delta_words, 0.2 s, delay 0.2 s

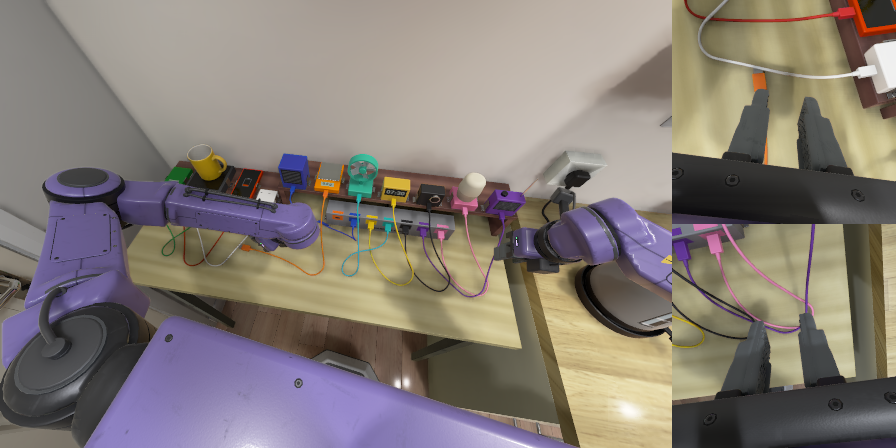R 372 495 240, 5 95 30, 99 0 -16, 28. L -203 581 346, -60 72 35, 50 0 86, 28. Base. Head 16 57. Camera 681, 0 84 54, 100 0 0

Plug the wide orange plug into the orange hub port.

R right 0 L left 35 down 33 near 3 tipaway 2 ccw 15 tipleft 5 open 20 B500500500
